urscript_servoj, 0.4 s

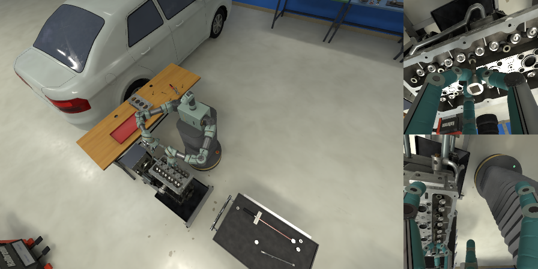R joints 98 35 -87 102 145 -116 -59, 465 -144 1025, -12 8 -99, -96 25 14, 142, tips 0 -82 146, 71 41 147, -71 41 147. L joints 88 24 -83 102 116 -116 36, 524 75 972, 20 1 -98, -17 99 -2, 12, tips 0 18 145, 9 -1 142, -11 -11 144. Torso joints 359. Base. Camera 748 730 2515, -36 -34 -87, -57 82 -9
servoj([1.7070, 0.6188, -1.5158, 1.7717, 2.5239, -2.0237, -1.0292]) # right
rq_move(0) # right
set_thumb([0.000, -0.082, 0.146]) # right
set_index([0.071, 0.041, 0.147]) # right
set_middle([-0.071, 0.041, 0.147]) # right
servoj([1.5325, 0.4177, -1.4446, 1.7879, 2.0325, -2.0311, 0.6243]) # left
rq_move(233) # left
set_thumb([0.000, 0.018, 0.145]) # left
set_index([0.009, -0.001, 0.142]) # left
set_middle([-0.011, -0.011, 0.144]) # left
set_torso([0.359])
set_base([0.000, 0.000, 0.0000])

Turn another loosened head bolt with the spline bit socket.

servoj([1.6870, 0.6187, -1.5137, 1.7729, 2.5025, -2.0157, -1.0349]) # right
set_index([0.070, 0.040, 0.147]) # right
servoj([1.5366, 0.4128, -1.4750, 1.7669, 2.0130, -2.0000, 0.9474]) # left
rq_move(228) # left
set_thumb([0.003, -0.010, 0.127]) # left
set_index([-0.013, 0.002, 0.128]) # left
set_middle([0.004, 0.022, 0.121]) # left
set_torso([0.367])
